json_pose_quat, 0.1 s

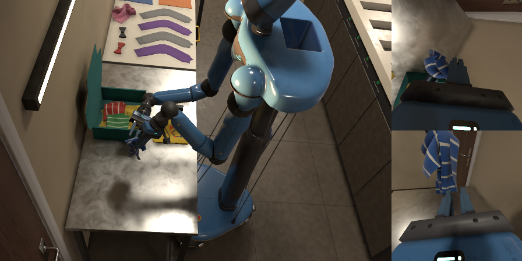R 503 83 229, 28 95 -15, 93 -23 28, 20. L 464 208 339, 53 25 -81, 73 34 59, 2. Base. Camera 388 1124 1653, -11 -61 -79, -99 0 13
{"right": {"position": [0.503, 0.083, 0.229], "rotation": [0.313, -0.535, -0.535, -0.574], "gripper": 0.020}, "left": {"position": [0.464, 0.208, 0.339], "rotation": [0.165, 0.510, 0.802, 0.263], "gripper": 0.002}, "base": [0.000, 0.000, 0.000]}

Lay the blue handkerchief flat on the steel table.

{"right": {"position": [0.508, 0.094, 0.225], "rotation": [0.315, -0.533, -0.537, -0.574]}, "left": {"position": [0.464, 0.209, 0.339], "gripper": 0.000}}
